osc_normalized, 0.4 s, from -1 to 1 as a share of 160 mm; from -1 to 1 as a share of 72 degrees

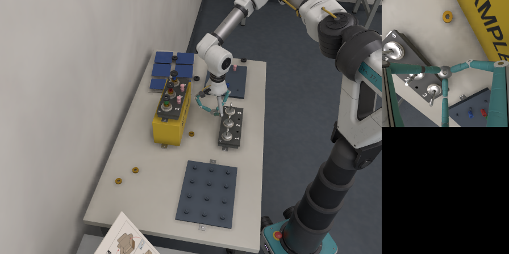R 284 -448 29, 0 0 -100, -12 -99 0, 27, tips 0 -19 166, 18 10 167, -18 10 167. Base. Camera 743 461 1063, -25 -63 -74, -94 35 2

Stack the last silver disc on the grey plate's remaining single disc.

[-0.329, 0.011, 0.162, -0.002, 0.003, -0.525, 0.87, 0.000, 0.006, -0.003, -0.006, -0.007, -0.003, 0.006, -0.003, -0.003, 0.000, 0.000, 0.000]
